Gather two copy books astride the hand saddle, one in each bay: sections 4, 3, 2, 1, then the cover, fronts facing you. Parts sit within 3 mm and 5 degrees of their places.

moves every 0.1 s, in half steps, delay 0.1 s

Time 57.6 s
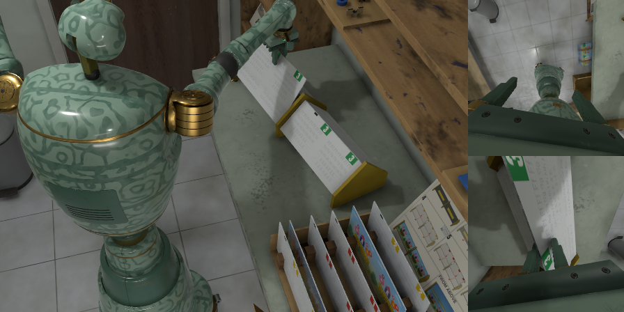C548 R531797625495600508412499453022e487757568 L393744590501600500599500484110e322695575

R500484500
R500484500500500500508
R499484498
R499484498500500500497
R500486500
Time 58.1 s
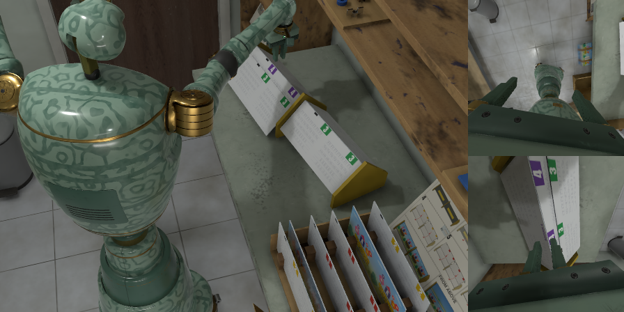C548 R531794625495600508412500453019e487755569 L393744590500600500599500484110e322695575

R500492500500500500497
hold
R499500498500500500497
hold
R499498498500500500497
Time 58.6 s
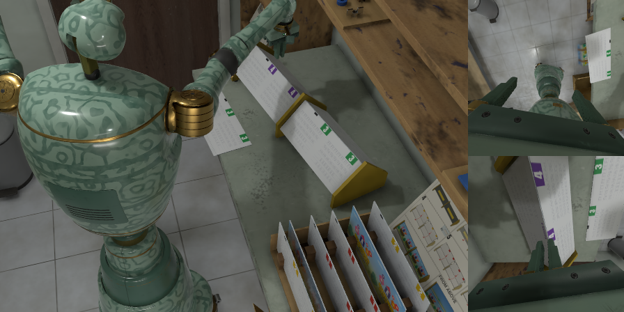C548 R532792625496600508412500453009e487754569 L393744590500600500599500484110e322695575

hold
R500498500500500500497 L499500498500500500460
R500500500 L508510499500498494460
L518528502501496487460
L529546504504494477462
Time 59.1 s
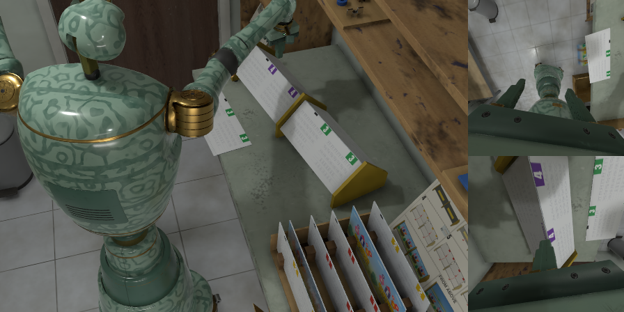C548 R531792625496600508412500453000e487754569 L393745590502600500599498485070e322695575

L536558503504492471500
L542566503504492466500
L544568502505490464500
L544566502504490462500
L545566504502490463500
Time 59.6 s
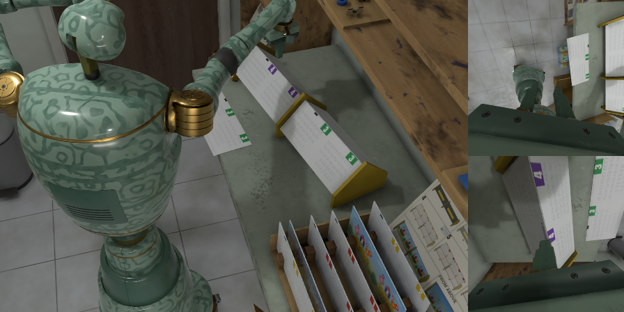C548 R531792625496600508412500453000e487754569 L403760591527596505596473491032e316711580

L543566505503490464500
L544568502505490464500
L542564503505490464500
L542564503504492462500
L543564505504492462500
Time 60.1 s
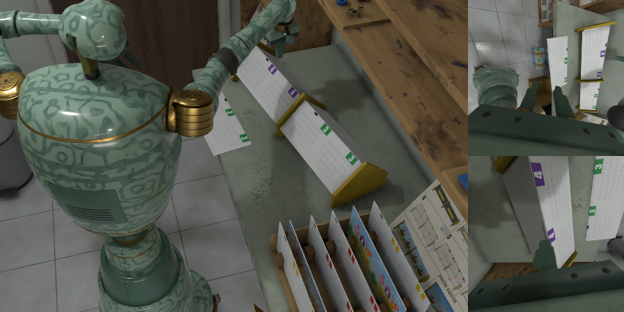C548 R532792625496600508412500453000e487754569 L415778592556582511583444498032e312731582

L543566505505490464500
L540564504505490464500
L540562504505490464500
L540562504505490464500
L539562502505490464500
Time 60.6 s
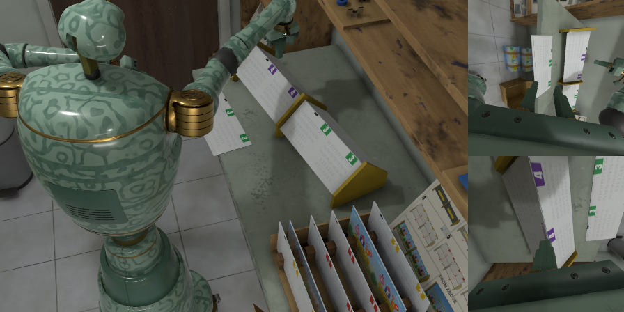C548 R532792625496600508412500453000e487754569 L426795594578559519560420501032e311755578

L539564502505490464500e517630433
L537564502505490464500e525634415
L537564502505490464500e534626407
L536562505505488464500e545608407
L536564505503488464500e555590416
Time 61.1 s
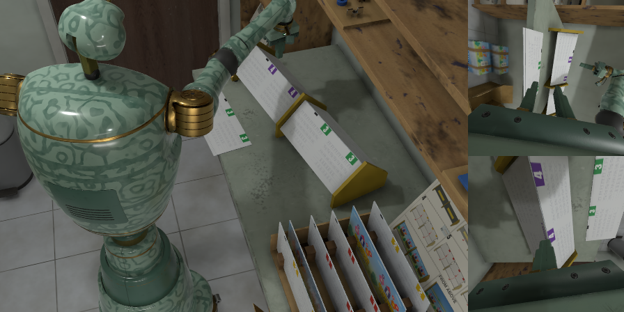C548 R531792625496600508412500453000e487754569 L436811595591531528531405502032e317786561

L534562504503490464500
L529554504503490469500
L524544501503492475500e549528477
L513528501503494486500e533514491
hold
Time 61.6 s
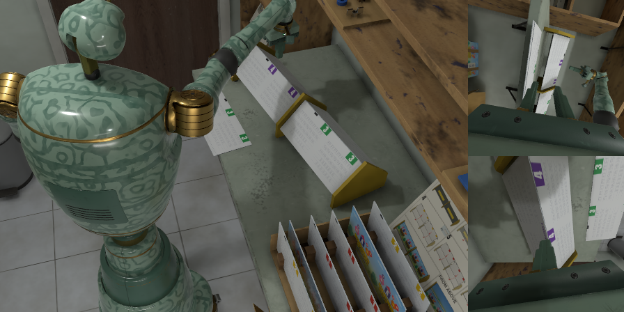C548 R531792625496600508412500453000e487754569 L445826597593503536503400500032e331802548

L500502500
hold
hold
hold
L508516503
L514534509499502498500e528494523
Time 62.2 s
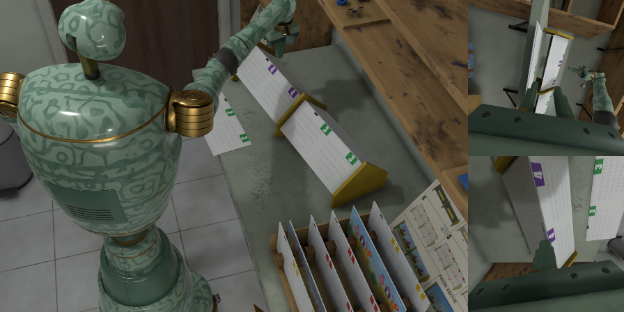C548 R532792625496600508412500453000e487754569 L445827597593500537501400500032e333802547

L521544515e542494531
L524544518
L527532515
L528516511
L528506511
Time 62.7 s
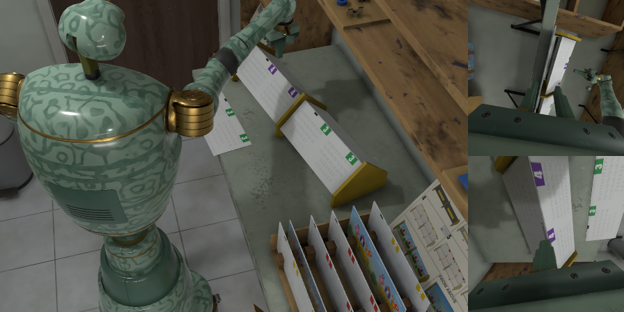C548 R532792625496600508412500453000e487754569 L451837601593499536499400500032e343802553

L528502511
L530500510
L530500510
L530498512
L530498512
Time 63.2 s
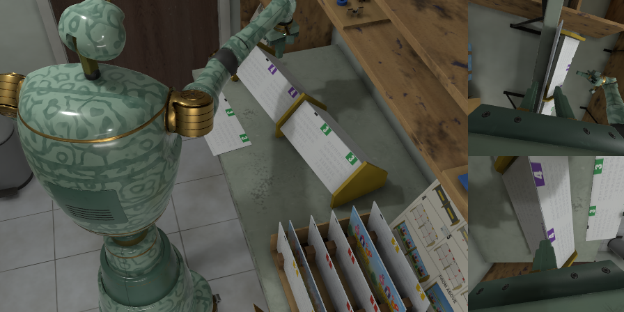C548 R531792625496600508412500453000e487754569 L459838604593500536499400500032e353801555

L530500510
L525500509
L515500505
hold
hold
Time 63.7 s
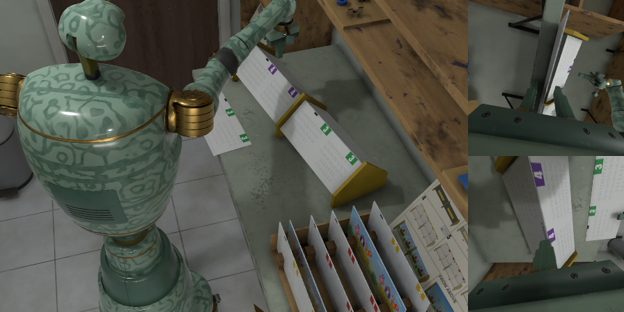C548 R532792625496600508412500453000e487754569 L466838606593500536499400500032e362799556

hold
hold
L500498500500502500468
hold
hold
hold
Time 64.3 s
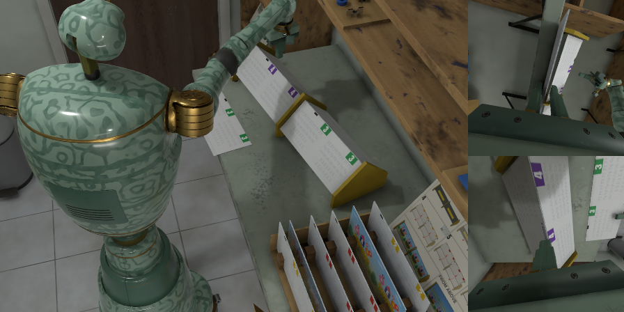C548 R532792625496600508412500453000e487754569 L466838606593500536500400500002e362799557

L499492498
L497482499
L497474497
L495468498
L497466497
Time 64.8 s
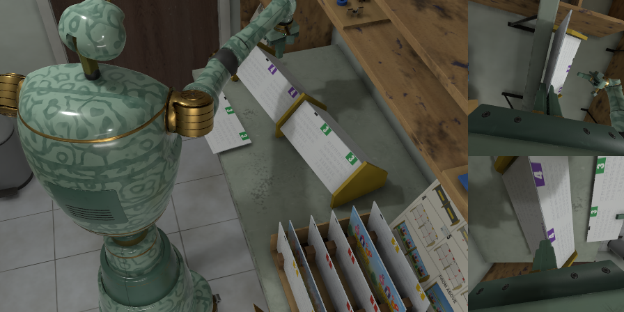C548 R532792625496600508412500453000e487754569 L465835606593500536500400501002e359799557

L495468498
L497474497
hold
hold
hold
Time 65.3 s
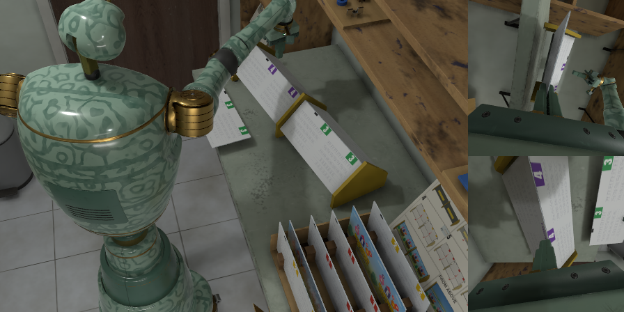C548 R531792625496600508412500453000e487754569 L465828606593500536500400500002e354799558

R499476498500500500528
R495452493499500503500
R483434474497504510500e485462512
R471432453495506519500e460440518
R461444438491508527500e450422520
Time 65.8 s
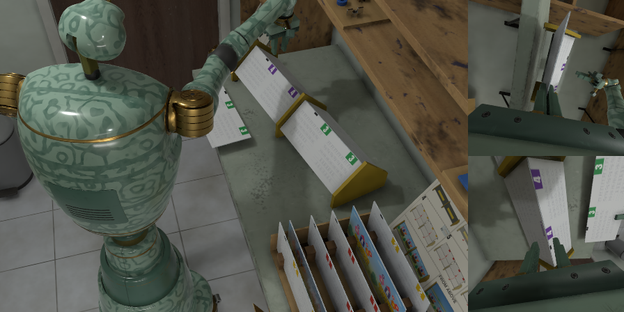C548 R530784623493600507411497454028e486750570 L465829606593500536500400500002e354799558

R453466428486508531500e448412514
R451478425485508532500e453412506
R451480425485506532500e470408499
R452478427486506531500e480408493
R452476427486508531500e488408485
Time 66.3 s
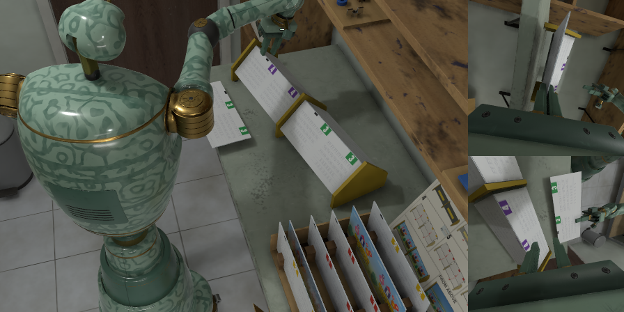C548 R520774606468595500412470463028e473728573 L465829606593500536500400500002e354799558

R452478427486508531500e497414482
R451476429486506531500e508412476
R450476427486506531500e512418471 L500498500
R452474427486506531500
R454474428487508533500
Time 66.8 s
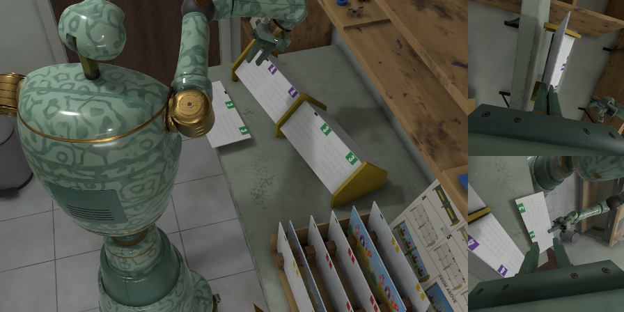C548 R507768587443582494422444473028e472705568 L465829606593500536500400500002e354799558

R457474433488508530500
R465480445489506526500
R472484457491504521500
R484490476
R496496491
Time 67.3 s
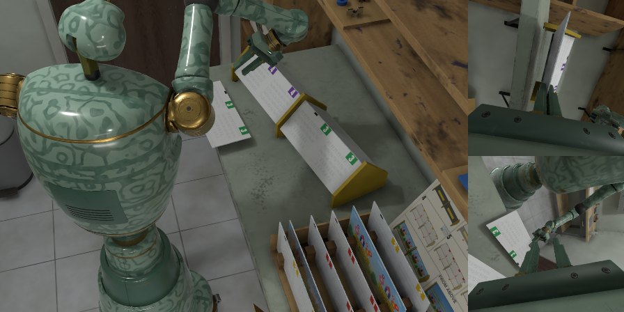C548 R497762571425565492436425485028e475694562 L465828606593500536500400500002e354799558

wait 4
R499500498
hold
R499500498
hold
hold
L502482495503500490500
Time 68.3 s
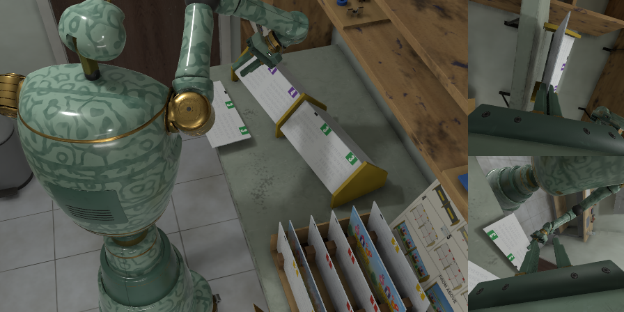C548 R497762570424564491437424485028e475693562 L465828606593500536500400500002e354799558

L503466490506502483500
L506454487506504476500
L507448484507506474500
L507444484508506471500
L507442484510506470500
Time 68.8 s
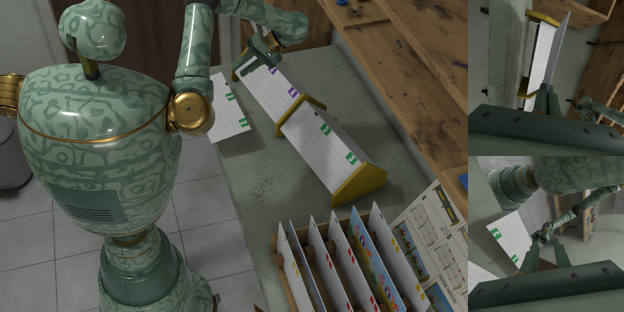C548 R497762570424564491437424485028e475693562 L466818603593481532482402495002e355799558

L505444485510504470500
L505444485508504471500
L505444485508506471500
L505444485508506471500
L504444483508506471500
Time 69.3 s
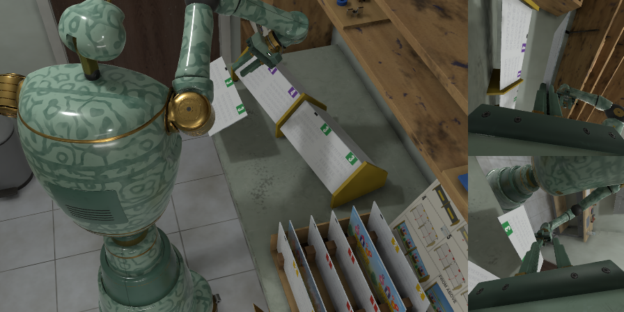C548 R497762570424564491437424485028e475693562 L467803599586455525456411489002e360799557

L502446484508504471500
L503452486508504476500
L502460488505504481500
L500476494504502488500
hold
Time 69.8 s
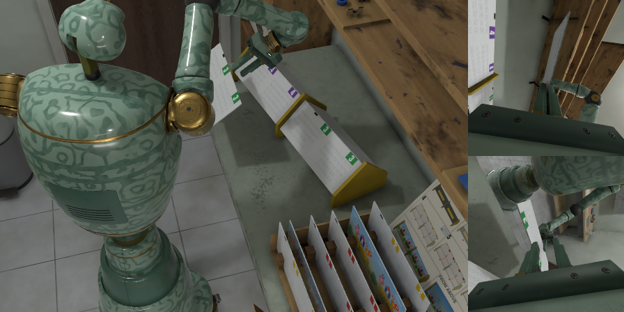C548 R497762570424564491437424485028e475693562 L468791596575436518438423486002e367798556

L500498500
hold
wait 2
R498512518
R496526538
R495536553498500501500
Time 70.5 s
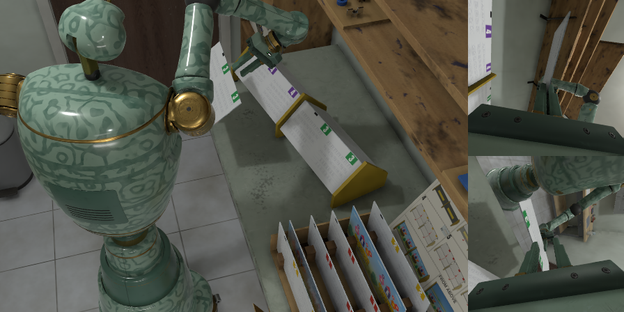C548 R497762571424564491437424485028e475694562 L468791596574435518437424485002e368798556

R494540560499502503500
R490540556
R485538544500502500500
R477534528
R469528514e478520509 L499498498
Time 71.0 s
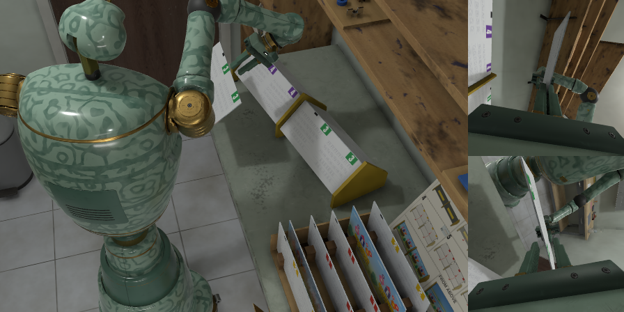C548 R494773585423563490438422487028e475706568 L468791596574436518437424485002e368798556

R467526504e475506503
R468526500
R470524501
R472522500
R481512501
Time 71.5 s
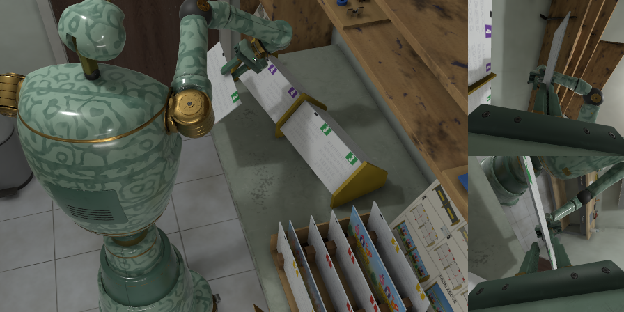C548 R486780587423563491438423487028e469711570 L468791596574435518437424485002e368797556

R493504498
R499500498
R499500498500500500472
hold
R500498500
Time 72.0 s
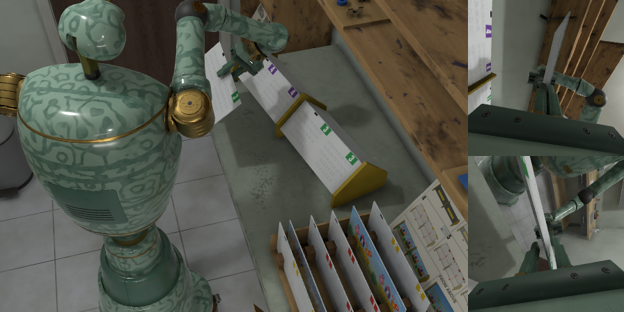C548 R484782587423563491438423487016e466713571 L468791596574436518437424485002e368797556

hold
hold
hold
hold
L497498499499500498534
hold
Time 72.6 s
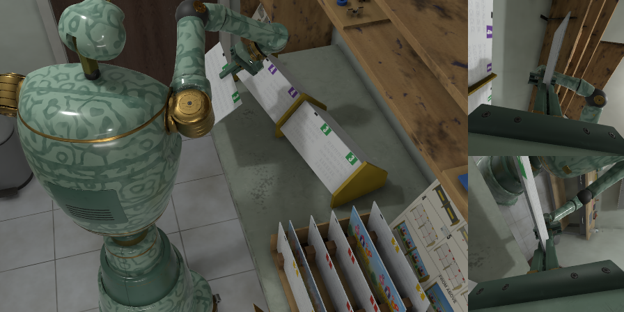C548 R483782587422562490439422487002e467712570 L468791596575436518438423485002e368797556

hold
hold
hold
hold
L492506497
L478518494
